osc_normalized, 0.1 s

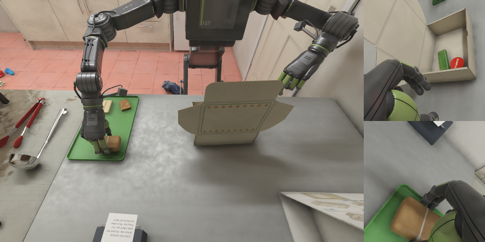R 608 -429 35, 0 0 -100, 100 7 0, 54, tips 15 11 124, 24 80 125, 7 81 125, -10 40 59, -21 40 54. L 454 215 174, 3 -1 -100, -57 82 -2, 36, tips 15 -21 125, 24 -72 125, 6 -72 125, -10 -40 66, -21 -39 59. Base. Camera 952 -154 588, -63 0 -77, -1 100 1

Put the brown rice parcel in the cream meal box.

[-0.026, 0.048, 0.122, 0.000, 0.000, 0.000, 0.19, 0.000, 0.000, 0.000, 0.000, 0.000, 0.000, 0.000, 0.000, 0.000, 0.000, 0.000, 0.000, 0.000, 0.000, 0.000, 0.000, 0.000, 0.000, 0.000, 0.000, 0.000, 0.26, 0.000, 0.000, 0.000, 0.000, 0.000, 0.000, 0.000, 0.000, 0.000, 0.000, 0.000, 0.000, 0.000, 0.000, 0.000, 0.000, 0.000, 0.000]
